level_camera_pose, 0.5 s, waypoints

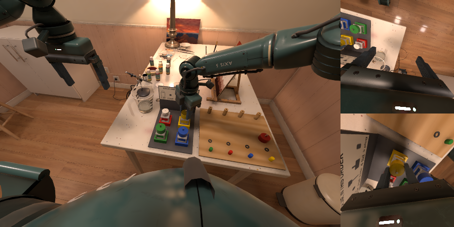R 66 406 371, 0 100 -1, 48 -1 -88, 38. L -252 222 327, 0 100 0, -99 0 16, 110. Base. Camera 493, 0 74 67, 100 0 0
R517602343500600499548499412038 L437556332500600500401500516110 B500500500

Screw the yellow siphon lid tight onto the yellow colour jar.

R517602343499600500477499403030
